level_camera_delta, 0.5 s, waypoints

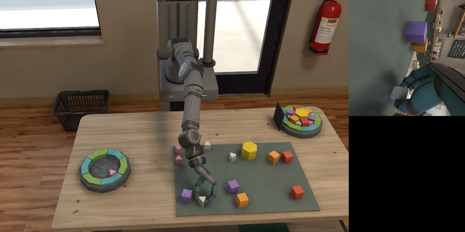R 89 945 644, -30 71 -64, 91 0 -42, 18, tips 12 23 104, 20 53 106, 5 53 105. Base. Camera 974, -1 66 76, 100 1 0

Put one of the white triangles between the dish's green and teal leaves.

R512475520501524500485t501513497i499494498m500495498 B500500500
